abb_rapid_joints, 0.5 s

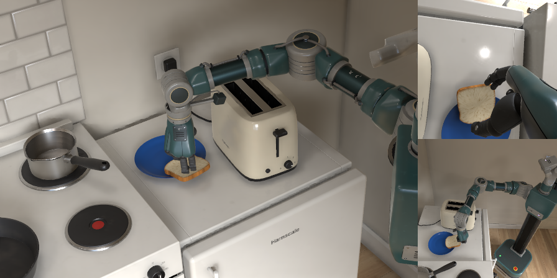R joints 100 41 -107 70 100 -82 -73, 615 -286 952, 11 -60 -79, -13 78 -61, 72, tips 15 3 125, 24 91 125, 6 90 125, -10 40 66, -22 39 60. Torso joints 670. Camera 163 1082 2050, 23 -77 -59, -97 -24 -6
MoveAbsJ [99.6,41.0,-106.9,69.9,99.7,-82.3,-72.6], vmax, fine, tool0;
g_MoveTo 72.2;
Set_thumb [15.0,3.4,124.6];
Set_index [23.6,90.7,125.2];
Set_middle [6.0,90.5,125.3];
Set_ring [-10.0,40.2,66.3];
Set_little [-21.6,39.3,59.7];
Set_torso [670.5];

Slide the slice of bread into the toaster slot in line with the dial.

MoveAbsJ [99.4,44.2,-109.6,83.2,90.1,-78.3,-85.9], vmax, fine, tool0;
g_MoveTo 72.1;
Set_thumb [15.2,3.8,124.4];
Set_index [23.6,90.0,125.3];
Set_middle [6.0,90.4,125.3];
Set_ring [-10.0,40.3,66.5];
Set_little [-21.4,39.3,59.7];
